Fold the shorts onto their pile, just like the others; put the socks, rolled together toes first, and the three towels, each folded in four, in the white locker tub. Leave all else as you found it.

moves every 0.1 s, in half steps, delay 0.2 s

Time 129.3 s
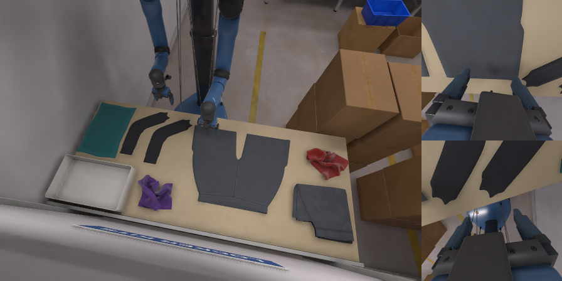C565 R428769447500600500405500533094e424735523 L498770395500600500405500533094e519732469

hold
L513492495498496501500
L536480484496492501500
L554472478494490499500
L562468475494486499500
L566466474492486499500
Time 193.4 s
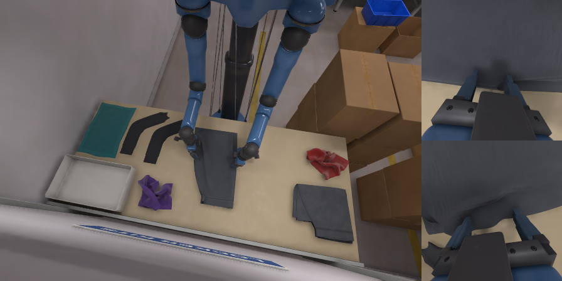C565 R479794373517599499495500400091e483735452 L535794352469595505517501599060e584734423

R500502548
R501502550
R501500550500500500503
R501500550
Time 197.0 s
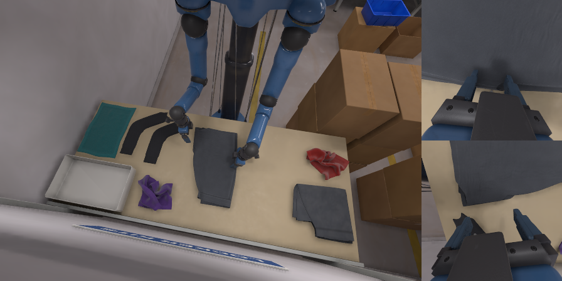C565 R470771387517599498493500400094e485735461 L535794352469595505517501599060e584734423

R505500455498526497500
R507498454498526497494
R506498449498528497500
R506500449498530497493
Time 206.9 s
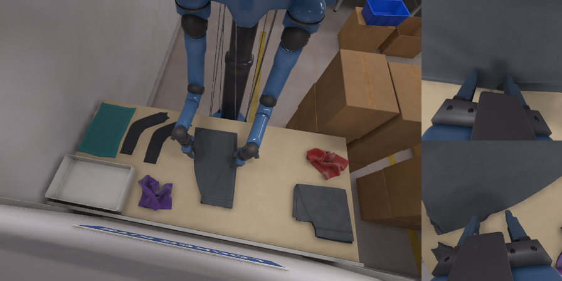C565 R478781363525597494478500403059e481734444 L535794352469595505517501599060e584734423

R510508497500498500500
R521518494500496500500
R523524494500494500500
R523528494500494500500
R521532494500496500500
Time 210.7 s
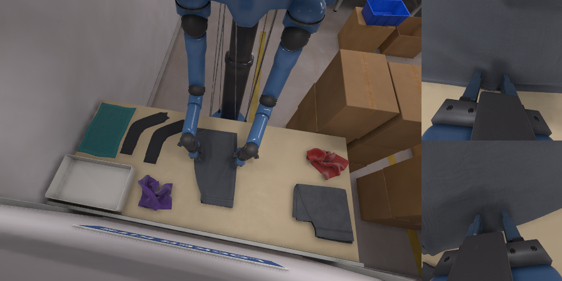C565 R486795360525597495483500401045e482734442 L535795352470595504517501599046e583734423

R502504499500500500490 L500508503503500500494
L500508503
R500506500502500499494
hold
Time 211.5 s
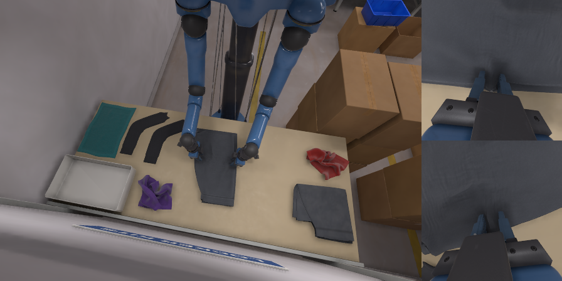C565 R486795360525597496483500401030e482733442 L535795352469595504517501599031e583733423

R500506500500500500490 L500508503502500499490
R500506500500500500490 L500508503502500499490
R500506500500500500494 L500508503504500499490
hold
hold
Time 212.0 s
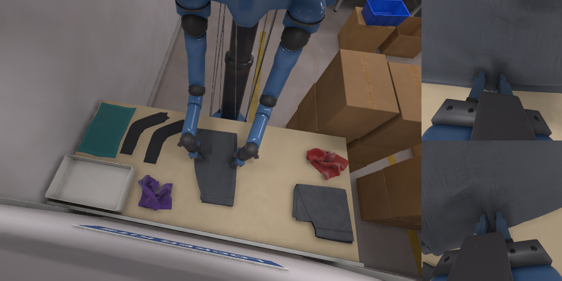C565 R486795360525597496483500401021e482733442 L535795352469595504517502599031e584734423

L502508503502500499492
hold
hold
R500504500500500500492 L501506502502500499492
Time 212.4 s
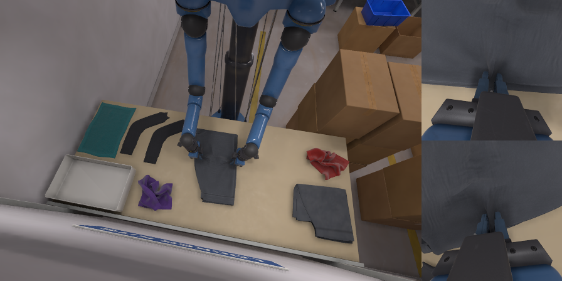C565 R486795360525597496483500401016e482734442 L535795352469595505517501599017e583733422

R500506500500500500492 L501506502502500499492
R500506500500500500494 L501508502502500499495
R501506502500500500494 L501508502502500499495
R500506500500500500494 L501506502502500499495
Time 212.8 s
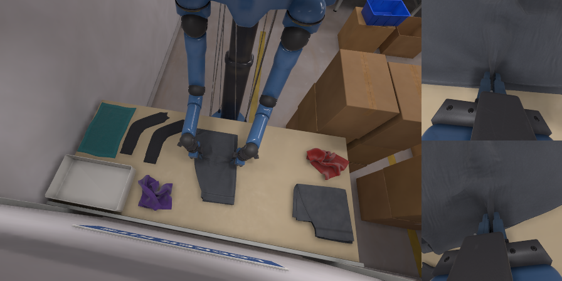C565 R486795360525597495483500401011e482734442 L535795352469595505517501599011e583733422

hold
hold
R500506500502500499495
R501506502502500499495 L501508502
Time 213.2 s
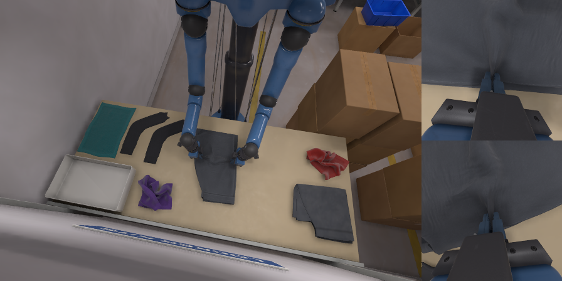C565 R486795360525597495483499401010e482734442 L535794352469595505517500599008e583733422

R500506500501500502495
hold
hold
R504502499
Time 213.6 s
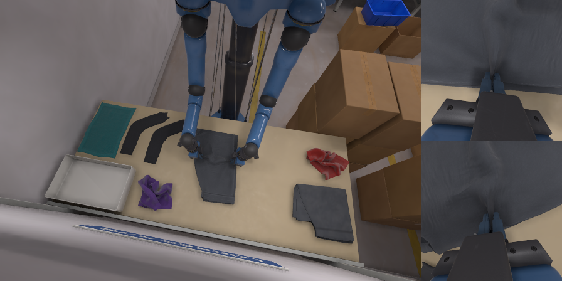C565 R486795360525597495484500401009e482734442 L535794352469595505517500599008e583733422

R509500498
R512498499
R513496497
hold
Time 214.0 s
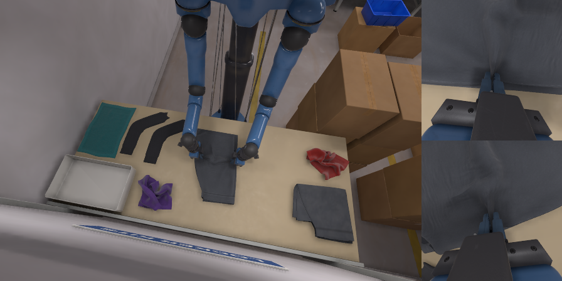C565 R487794360525597496483500401009e482734442 L535795352469595505517500599008e583733422

R503498498
hold
hold
hold
hold
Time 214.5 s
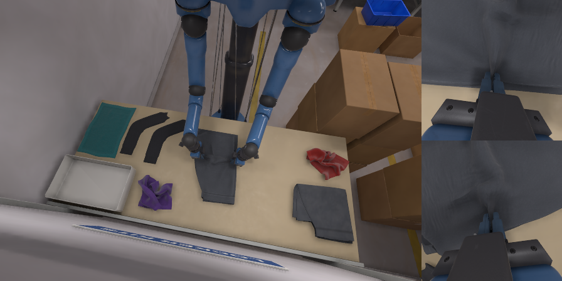C565 R488794360525597496484500401009e482734442 L535794352469595505517500599008e583733422

R499498498500502500540
R499498498500502500540
R500498500500500500540
R500498500500500500540
R500498500500500500540
R496500501500498500531
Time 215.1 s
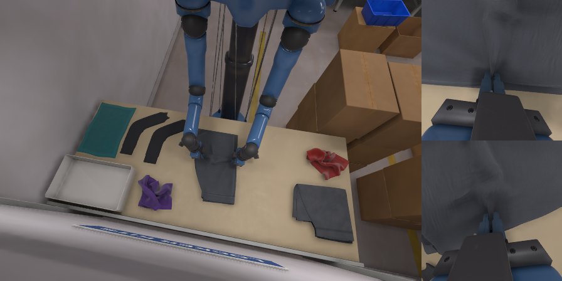C565 R488793360525597495483500401015e482734442 L535795352469595505517500599008e583733422

R487500503500492500500
R481500505501484502500
R478500507501478504500
R479500509501476504500
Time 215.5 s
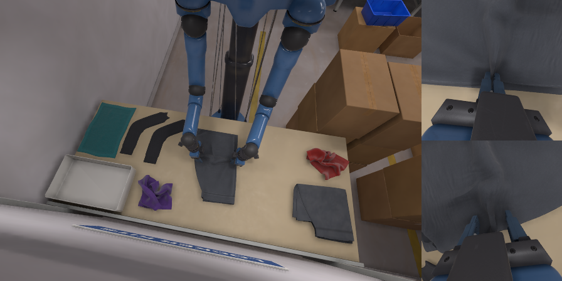C565 R486793361525597496487500401060e482733441 L535794352469595505517500599008e583733422

R481500508500476503500
R484500505501476504500
R488506501501482504500
R493512501
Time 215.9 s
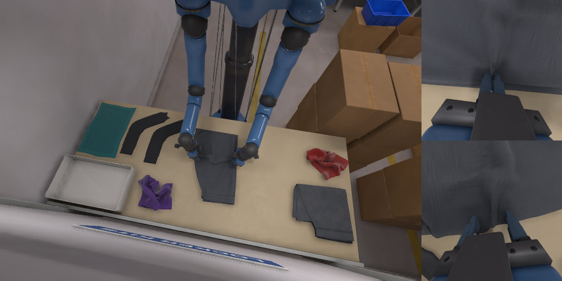C565 R482793363523597501503500400060e481733441 L535795352469595505517500599008e583733422

R496510501500498500500
hold
hold
R499494498500508503500
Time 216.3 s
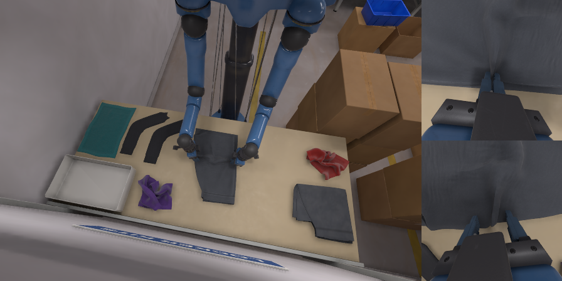C565 R480795363521598503512500401060e481733440 L535795352469595505517500599008e583733422

R499488498499516506500
R499488498501522504500
R500492497501524504500
R500498497504528505500
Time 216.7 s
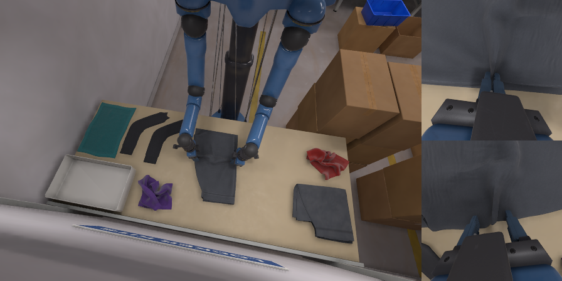C565 R480793363519598501506500400060e481733441 L535795352469595505517500599008e583733422

R499500498507530505500
R499500498508532504500
R499500498508534504500
R499500498507536505500
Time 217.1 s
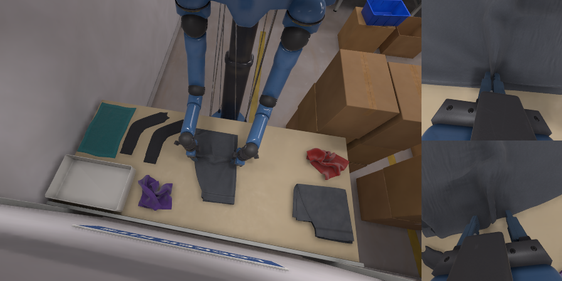C565 R480792363516599500485503401060e482733441 L535795352469595505517500599008e583733422

R500500497507536505500
R500502497508534504500
R499502498508534504500
R500502500508536504500
